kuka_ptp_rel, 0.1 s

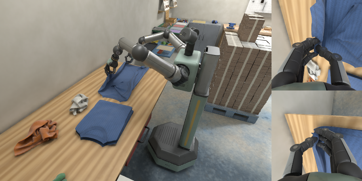R joints 119 41 -124 93 -53 -6 -41, 716 -273 908, 56 0 -83, -83 -4 -56, 1, tips 0 -7 142, 23 5 144, 0 11 147, -23 5 145. L joints 132 33 -122 94 -67 13 147, 656 220 1005, 40 0 -92, -92 4 -40, 0, tips 0 5 143, 23 -1 145, 0 -12 148, -23 -1 144. Torso joints 597. Base. Camera -4 1257 1635, 30 -78 -55, -92 -38 3

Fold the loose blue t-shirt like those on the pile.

R: PTP_REL {A1 -0.09, A2 1.47, A3 -0.07, A4 2.44, A5 1.39, A6 -3.01, A7 0.28}
R: GRIP(0.0)
L: PTP_REL {A1 0.30, A2 1.90, A3 0.40, A4 3.69, A5 0.30, A6 -2.34, A7 1.78}
